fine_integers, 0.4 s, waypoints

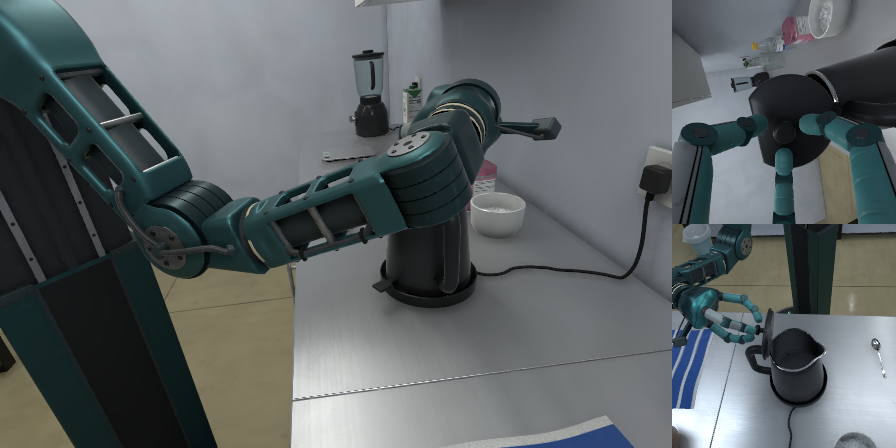R 393 394 297, -49 80 -35, -35 -55 -76, 35, tips 0 -27 152, 23 13 152, -22 13 152. Camera 632 -101 436, -62 66 -43, 76 65 -10
39259,39437,29677,-20051,711,7779,3524,0,-2673,15191,2251,1300,15173,-2168,1252,15191

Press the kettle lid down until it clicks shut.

38734,40031,29518,-20038,714,7768,3690,0,-2673,15290,2351,1300,15273,-2368,1352,15291
